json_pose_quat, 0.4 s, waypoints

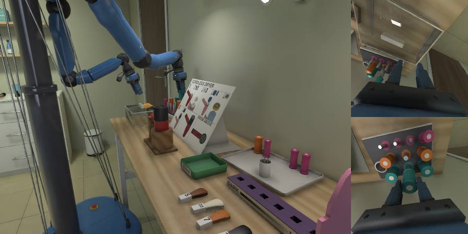R 660 -94 169, 13 -4 -99, 28 96 0, 39. L 442 79 173, 34 -12 -93, 12 99 -8, 37. Base. Camera -333 -1108 377, 65 71 -26, 73 -68 -3
{"right": {"position": [0.660, -0.094, 0.169], "rotation": [0.069, 0.139, 0.988, -0.008], "gripper": 0.039}, "left": {"position": [0.442, 0.079, 0.173], "rotation": [0.177, 0.051, 0.982, -0.051], "gripper": 0.037}, "base": [0.000, 0.000, 0.000]}

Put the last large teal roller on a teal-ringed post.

{"right": {"position": [0.660, -0.095, 0.163], "gripper": 0.036}, "left": {"position": [0.443, 0.079, 0.173]}}
